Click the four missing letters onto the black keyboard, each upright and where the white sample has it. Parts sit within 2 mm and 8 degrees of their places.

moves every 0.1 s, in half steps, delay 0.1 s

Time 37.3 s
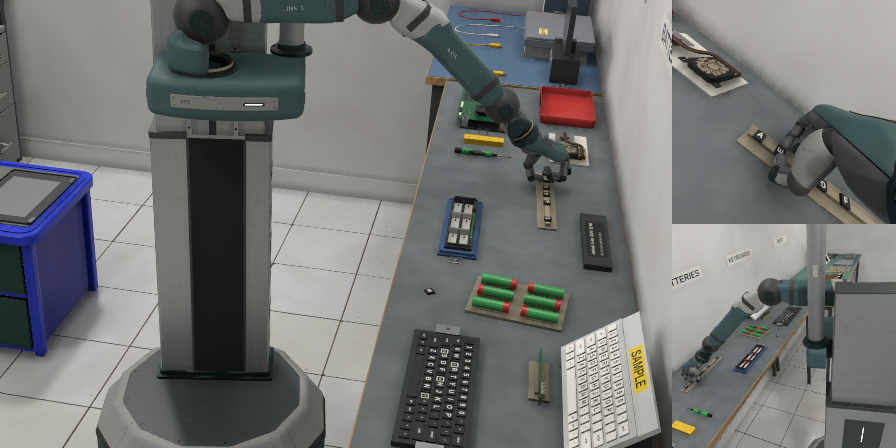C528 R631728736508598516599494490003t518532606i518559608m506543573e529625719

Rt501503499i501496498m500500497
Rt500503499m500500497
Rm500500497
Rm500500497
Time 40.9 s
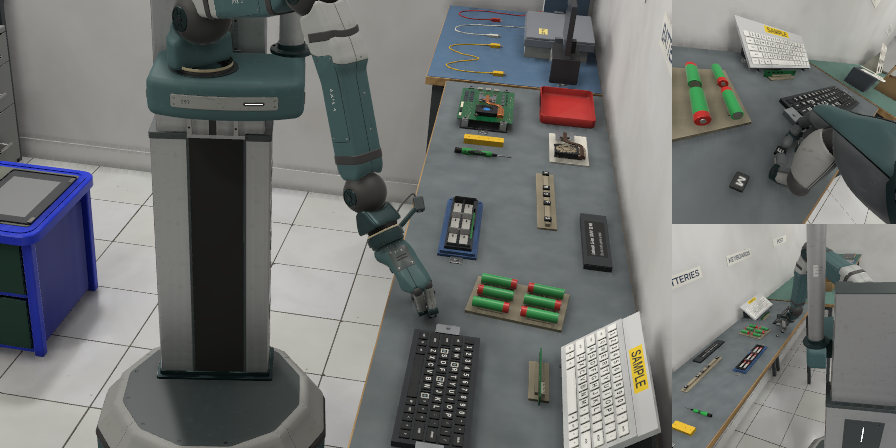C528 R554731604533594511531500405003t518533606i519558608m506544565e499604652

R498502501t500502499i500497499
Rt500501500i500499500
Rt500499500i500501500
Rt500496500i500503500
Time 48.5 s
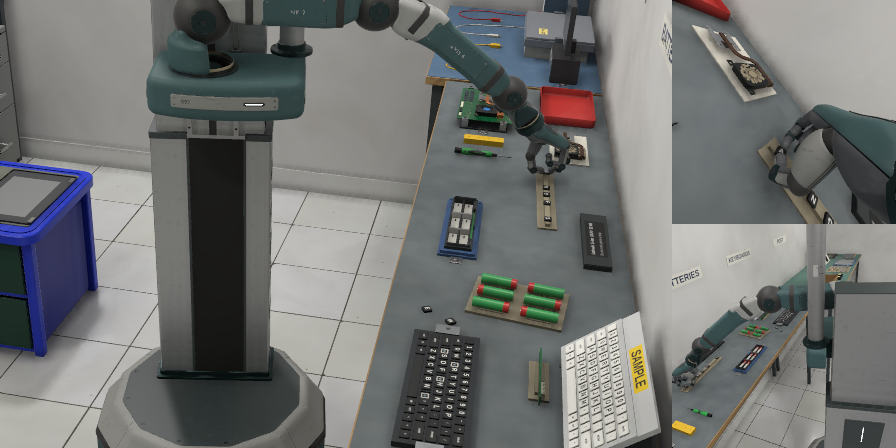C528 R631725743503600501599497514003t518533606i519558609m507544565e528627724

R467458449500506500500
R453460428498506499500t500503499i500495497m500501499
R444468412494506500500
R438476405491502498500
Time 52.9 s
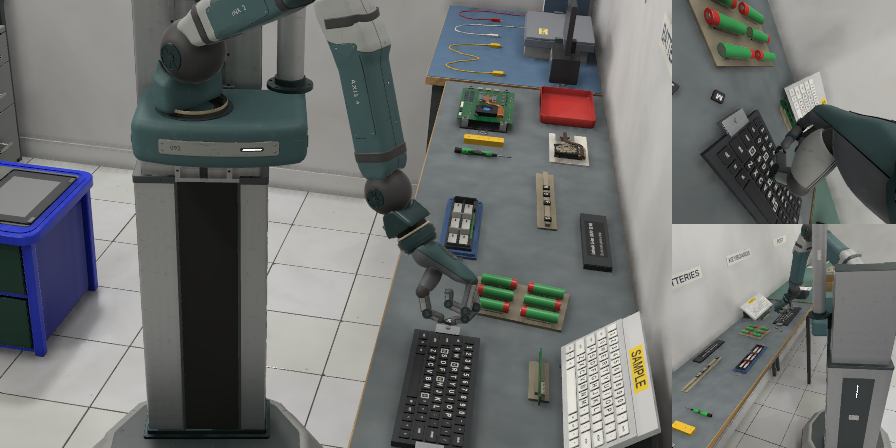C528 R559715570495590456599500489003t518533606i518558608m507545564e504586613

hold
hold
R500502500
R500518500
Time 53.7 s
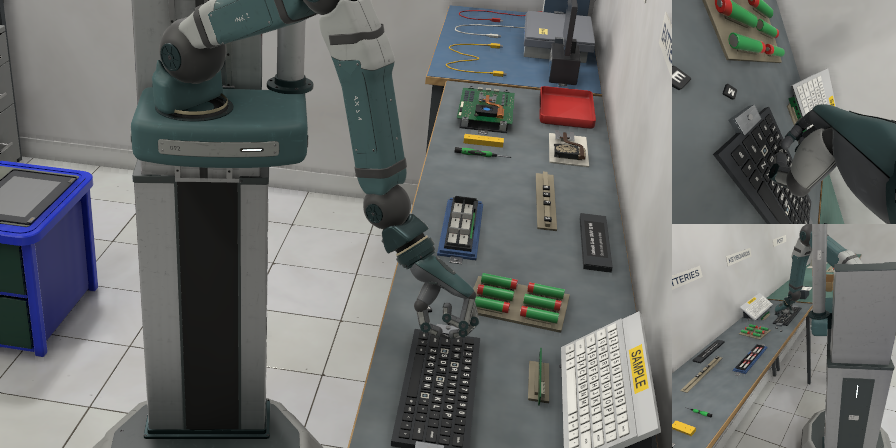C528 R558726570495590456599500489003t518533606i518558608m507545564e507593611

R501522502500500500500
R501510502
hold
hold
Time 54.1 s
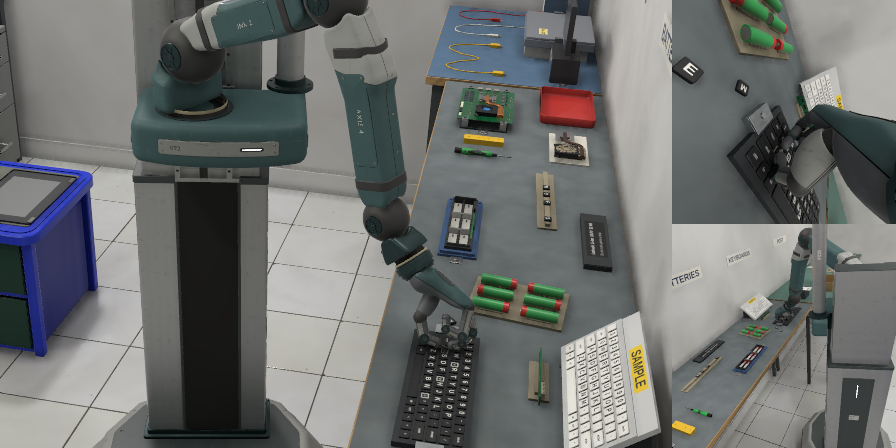C528 R559727570495590456599500489003t518533607i518558608m507545564e508596610

R500500500
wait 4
R501500502
hold
hold
hold
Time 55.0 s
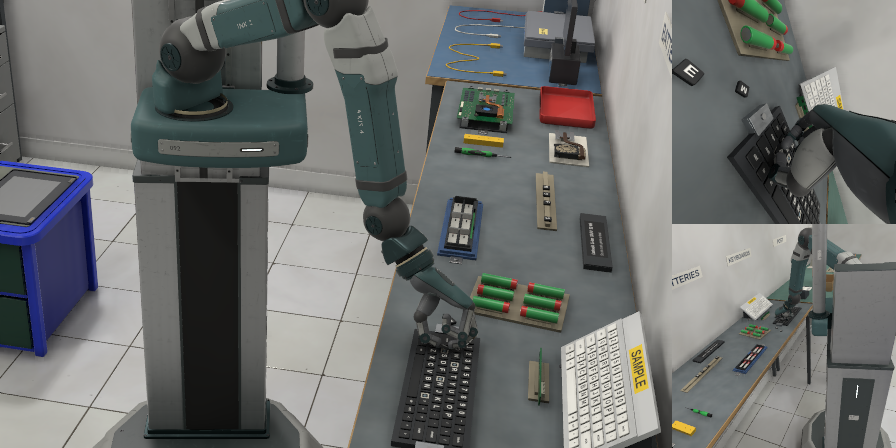C528 R559727570495590456599500490003t518533607i518558608m507545564e508595610

Ri501497499
Rt500500499i500499500
Rt500498500i500502500
Rt500495502i499504500
Rt499491501i499511499m500499502
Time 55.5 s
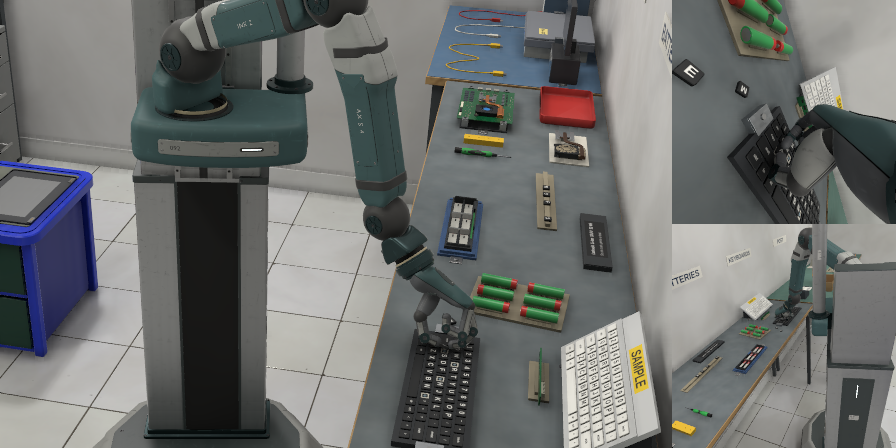C528 R559727570495590456599500490005t518532606i518559608m507545564e508595610

Ri499512499m500499505
Rt499494500i499507499m500500506
Rt500498499i500501500m500500506
Rt500500499m500500505
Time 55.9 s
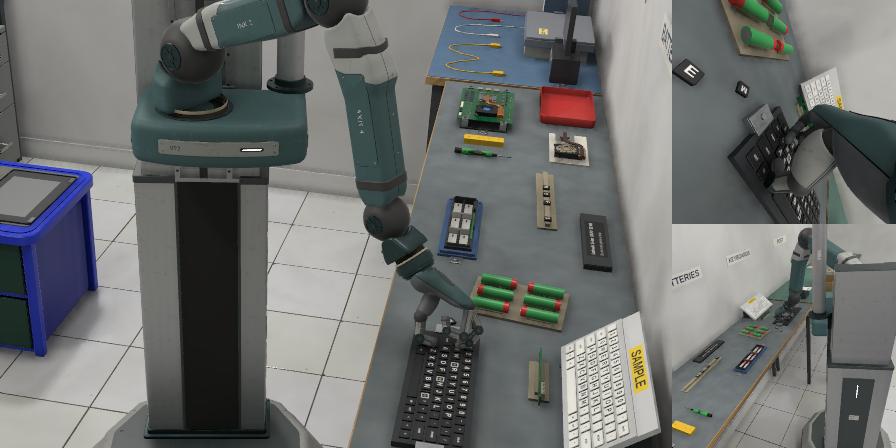C528 R559728570495590456599500490018t517524607i517570607m507544570e508596610

Rt500502499
Rt500502500i500499500
hold
Rm500500501
R501490504500500500500
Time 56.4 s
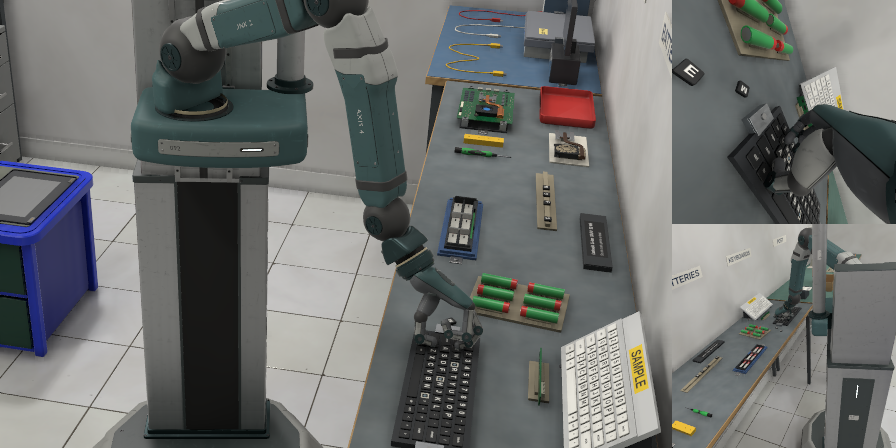C528 R559728570495590456599500490016t517525606i517568608m507544574e508596610

R506474513500498500500
R517462537500492500500
R531458566500486500500
R541462586504486499500
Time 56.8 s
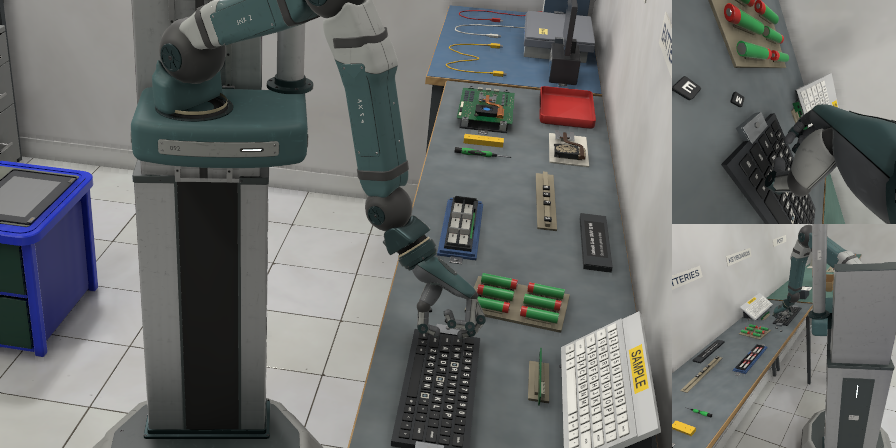C528 R563720578498590456600500496015t517526606i517568608m507544574e508589616

R546472599512490497500
R548480605515494496500
R551484606517494495500
R551490606517494495500
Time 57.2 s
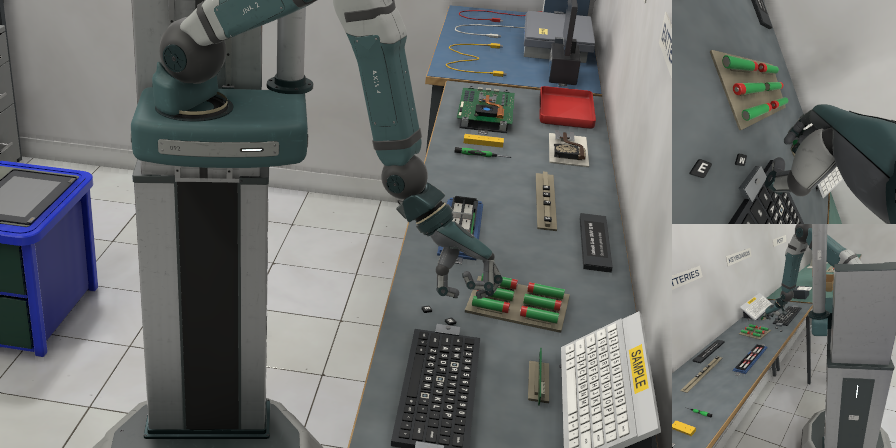C528 R572716597503593464600497501015t517526606i517568608m507544574e511585628

R551492606518496497500
R551494608518496497500
R549496609516494498500
R549498609516494500500
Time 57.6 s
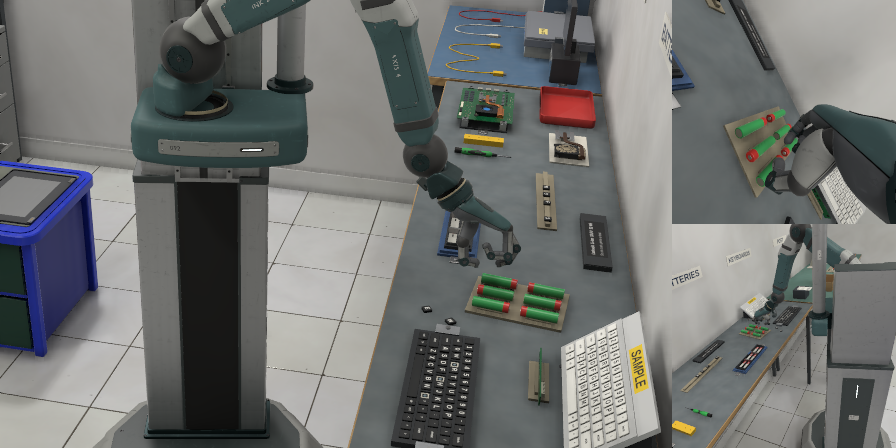C528 R583714620506597476600495504015t517526606i517568608m507544574e515585639

R549500609516496500500
R551500608516498500500
R551502608516498500500
R549504609517498501500
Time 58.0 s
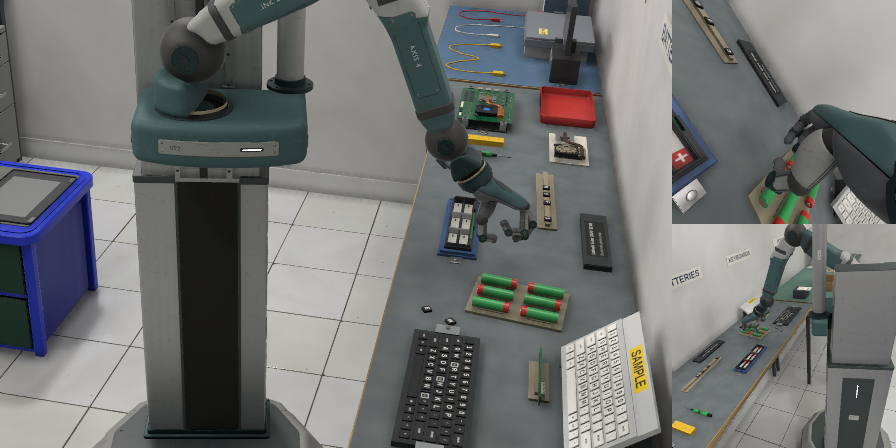C528 R594715644506599488600494506015t517526606i517568608m507544574e519588650

R549504609517500501500
R549506609515500502500
R549506609515500502500
R549506607516502504500
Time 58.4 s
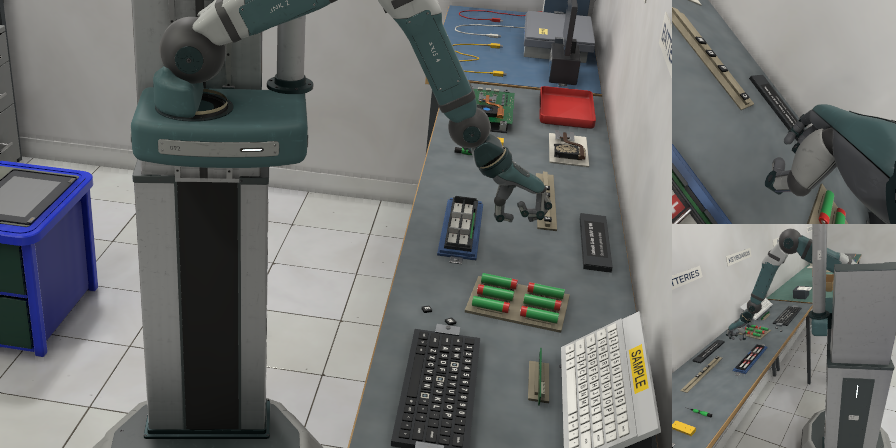C528 R605716667504600500600496506015t517526606i517568608m507544574e523595660

R549508607516502504500
R549512607516502504500
R547512607516504504500
R546514605513502503500
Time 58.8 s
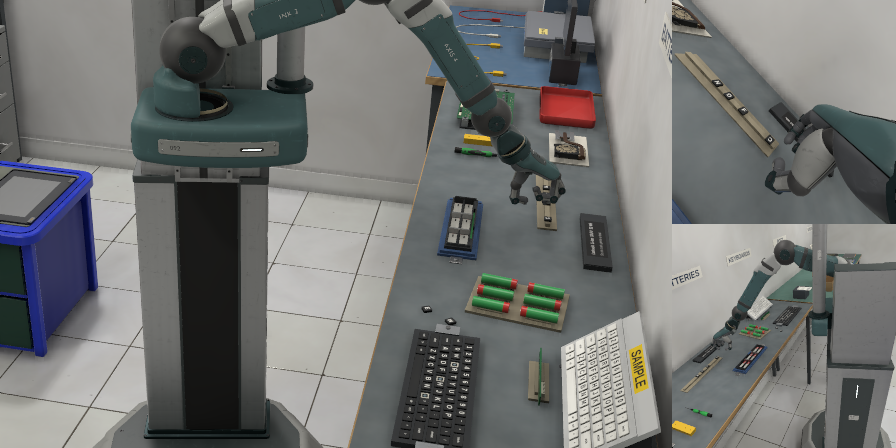C528 R616718691501599511600499504015t517526606i517568608m507544574e526606670

R548518605507496502500
R542520592504492499500
R532522570501492498500
R518516543
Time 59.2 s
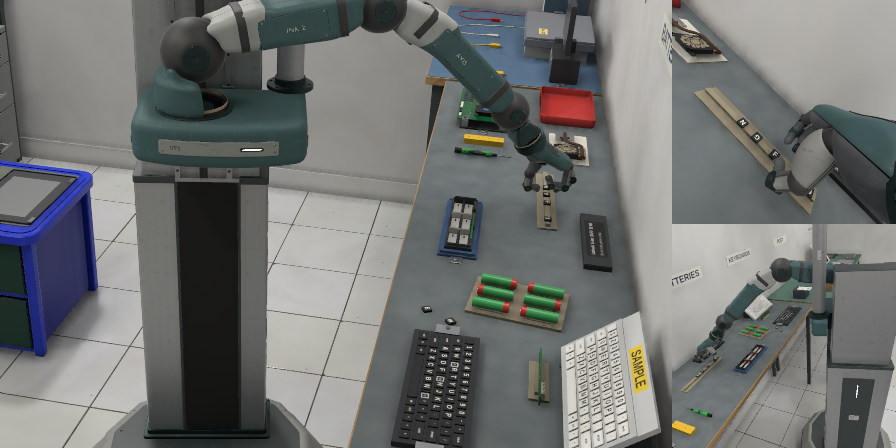C528 R626722712498599516600501507015t517526606i517568608m507544574e528622679

R507508517
hold
R500498500
R500498500500500500500
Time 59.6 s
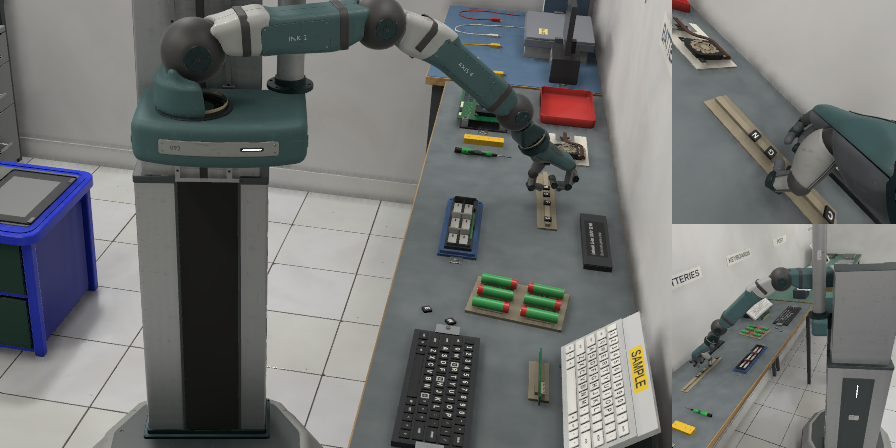C528 R627724715499599516600500508015t517526606i517568608m507544574e528625680

hold
hold
hold
R498510509503500495500
R499520517506500490500
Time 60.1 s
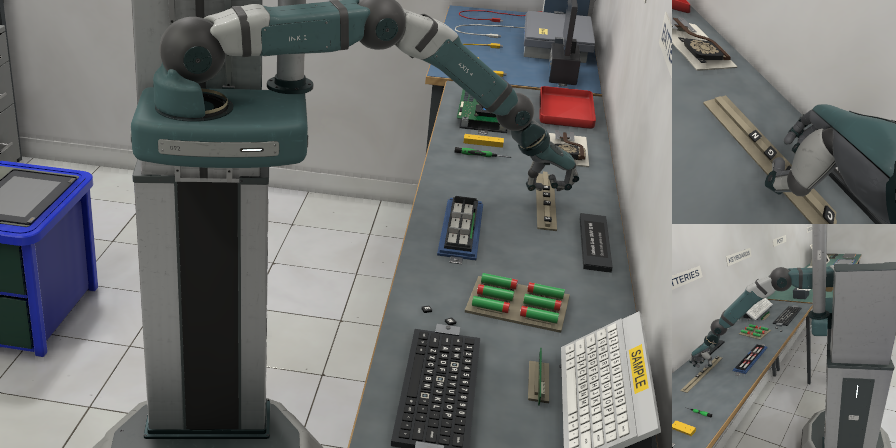C528 R627725716500599517600499508015t517526606i517568608m507544574e528625680

R497522513506500490500
R498518507504502493500
R499510502
hold
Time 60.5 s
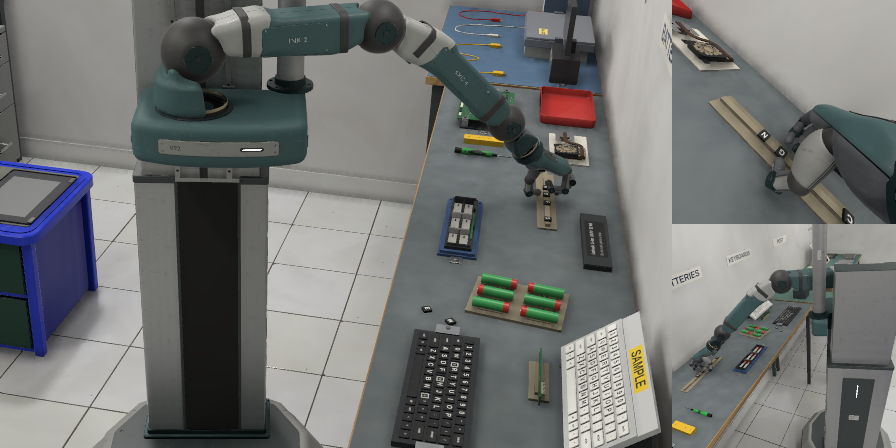C528 R627728718505598520600493507015t517526606i517568608m507544574e528627681

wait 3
Rt500505500i500495500
hold
Ri500495500
Rt500502500i500495500
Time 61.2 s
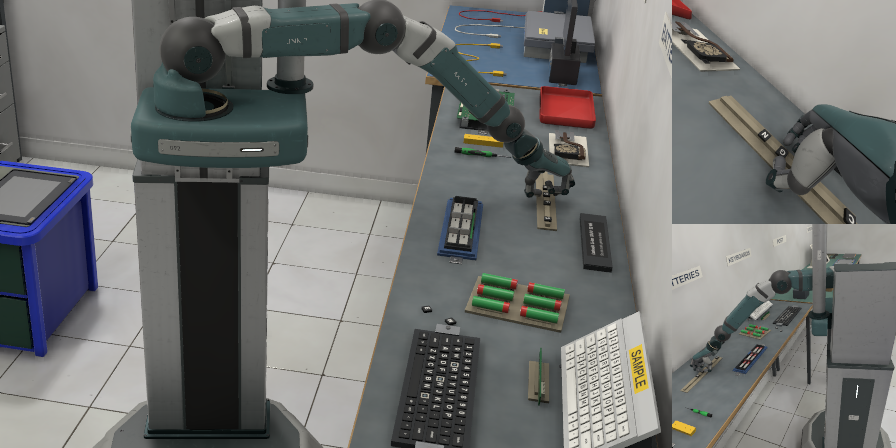C528 R627728718505598520600493507009t517530606i518564608m507544574e528627681

Ri501495500
Rt500502500i501495500
Rt500503500i500495500
Rt500499500i500499500
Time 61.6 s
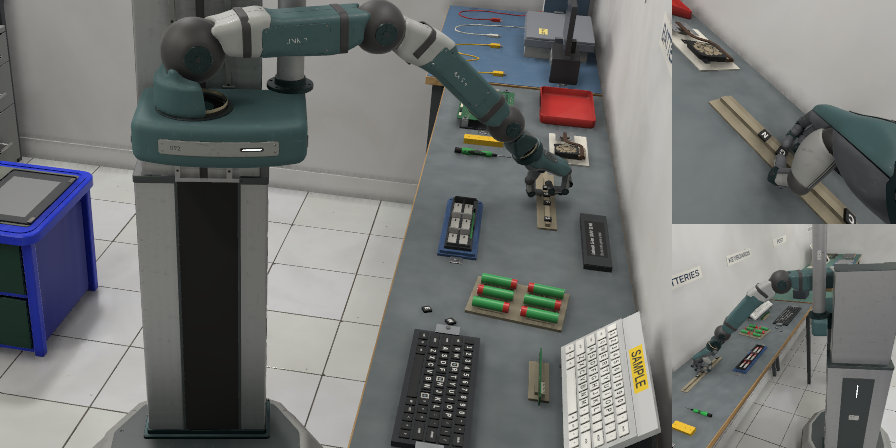C528 R627728718505598520600493507005t517531607i518559608m507544574e528627681

Rt500501498i500498498m500500498
Rt501503498i501497498m500500497
Rt501504498m500500497
Rm500500497
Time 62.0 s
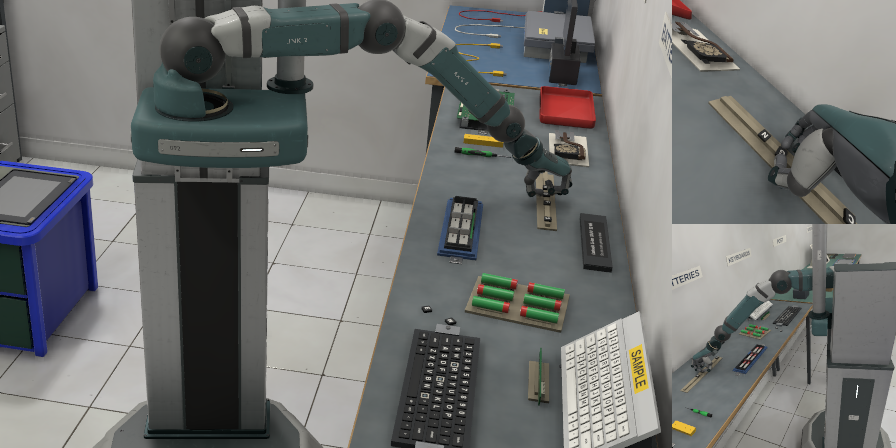C528 R627728718505598520600493507004t518532606i519558607m507544572e528627681

Ri500496499m500500497
Rm500500497
Rm500500497
R499496498
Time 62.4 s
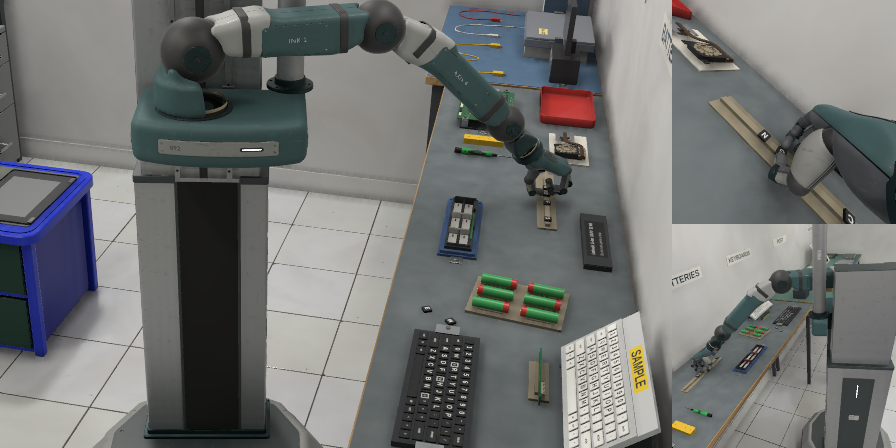C528 R627728718505598520600493507003t518533606i518559608m507544568e528627681

R497484497i501496498m500500497
R488470480500502500500
R472458458500506500500t499502500i501495497m500501498
R462458440504514507500i501496498
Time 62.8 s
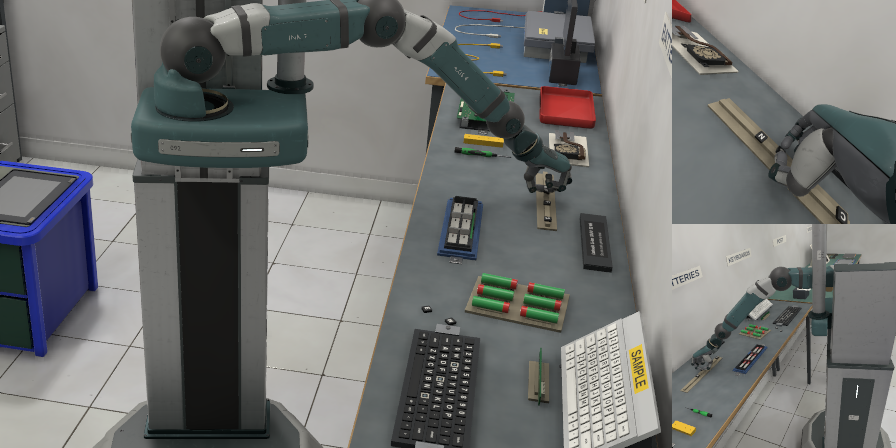C528 R624722714506598520600493505000t518535605i519555606m507544565e527617679

R458470433512530521500t500502500i500498500
R461482434519542532500t500503501i500498502m499499510
R463488436520550536500t500504501i500497502
R461490436520552536500
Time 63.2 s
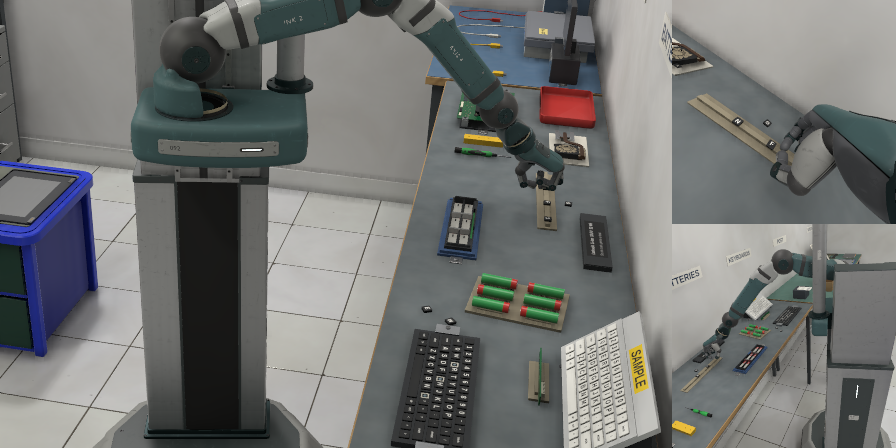C528 R616718702496595530598510482000t518537606i519553607m506543570e526605672

R462492438518552534500t500504500
R476496459510534522500t500504500
Rt500500499i500498499
Rt500501499i500497498m500500498
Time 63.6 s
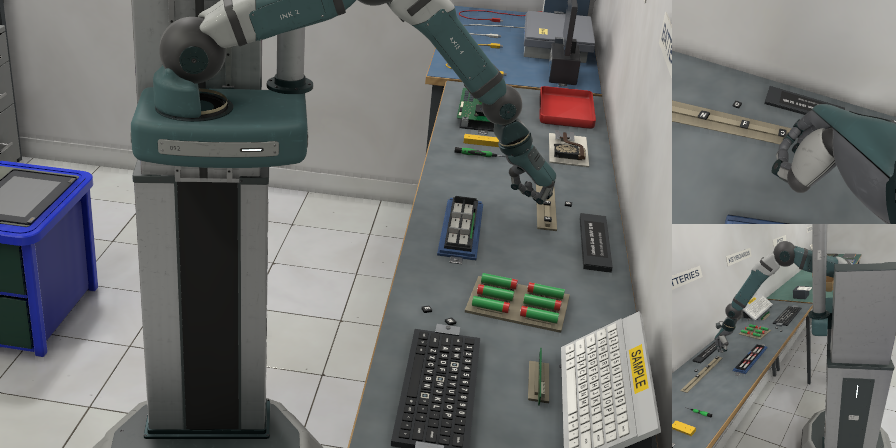C528 R610716692489590542584531456000t518540607i519552609m506543574e525601669

R500500500500500500500m500500497
Rm500500497 B503500505
Rm500500497 B511500518
R500500500m500500497 B520501534
